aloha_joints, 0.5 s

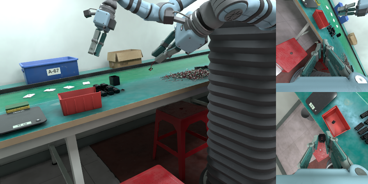R joints 54 13 62 9 -89 -147, 620 -320 1005, 47 -5 -88, -58 -77 -26, 20. L joints 46 -2 55 56 -88 158, 538 -2 988, 13 -85 -52, -54 -50 68, 3. Torso joints 404. Camera 920 484 1068, -50 -82 -29, -84 54 -8
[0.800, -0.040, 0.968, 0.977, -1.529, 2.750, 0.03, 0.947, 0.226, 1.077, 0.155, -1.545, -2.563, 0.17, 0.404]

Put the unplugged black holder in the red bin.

[0.800, -0.040, 0.967, 0.978, -1.530, 2.750, 0.00, 1.031, 0.292, 0.996, 0.034, -1.493, -2.876, 0.00, 0.404]
